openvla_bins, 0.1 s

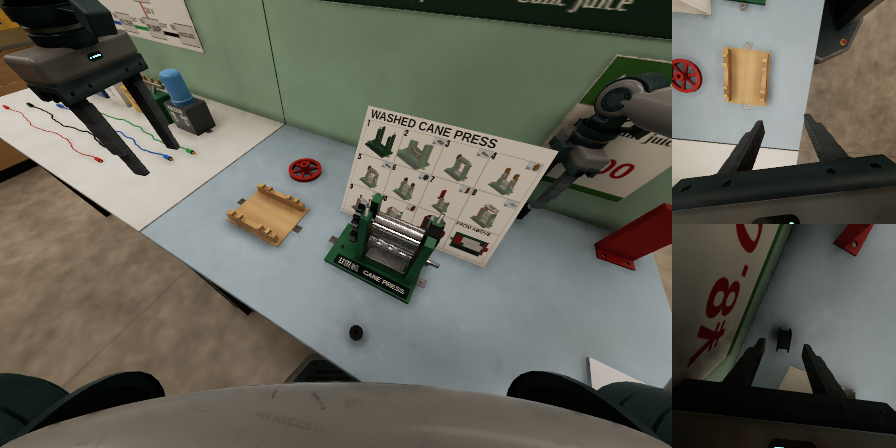R 554 -82 627, 0 61 79, -20 77 -60, 64. L -331 -127 410, 0 61 79, -26 77 -59, 69. Base. Head 0 52. Camera 1379, 0 -61 -80

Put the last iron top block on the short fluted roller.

128 128 128 128 127 127 127 128 128 128 128 128 128 138 128 128 128 128 128
